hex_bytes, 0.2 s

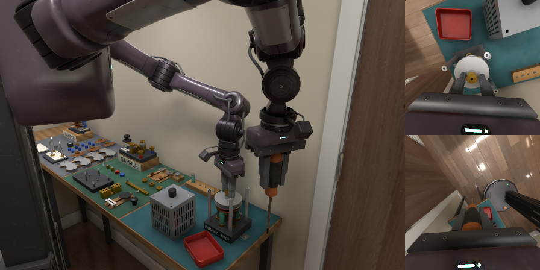R 143 313 549, 0 100 0, -94 0 -34, 29. L 76 504 819, 0 100 0, -42 0 91, 32. Base. Camera 647, 0 36 93, 100 1 0

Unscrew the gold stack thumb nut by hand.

800800800800800800FF58047FD8017FE801B57A92800800800
